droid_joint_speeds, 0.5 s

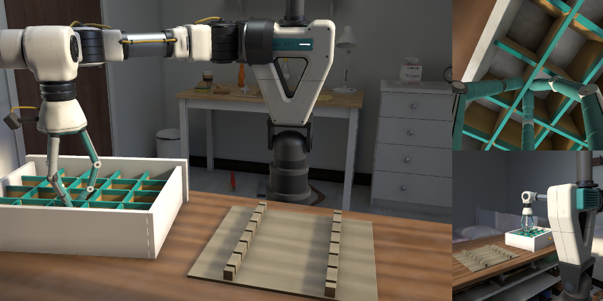R joints 94 56 -86 75 -92 93 10, 616 -360 70, 0 0 -100, -99 -15 0, 6, tips 0 -13 198, 6 5 198, -7 5 198. Torso joints 282. Camera 1285 118 409, -93 -24 -29, -25 97 0

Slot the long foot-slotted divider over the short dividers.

[0.13, -0.02, 0.02, -0.03, 0.04, 0.15, -0.01, 0.94, 0.000, 0.001, 0.001, 0.009, 0.004, 0.001, -0.007, 0.003, 0.001, 0.004]
